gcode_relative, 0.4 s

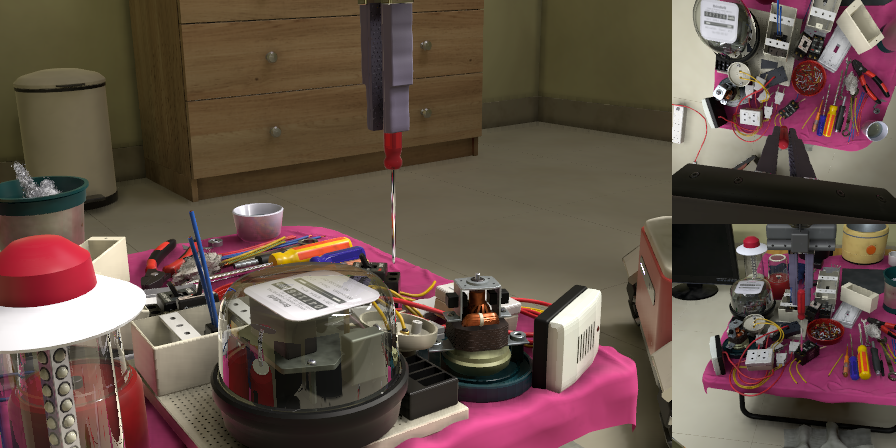R 601 392 190, -1 0 -100, 74 -68 -1, 15. Camera 461 1158 307, 24 -93 -27, -97 -24 -3

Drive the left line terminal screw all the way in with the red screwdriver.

G91 G1 X-2.8 Y0.9 Z-2.3 A-0.1 B0.2 C41.4 S6.2
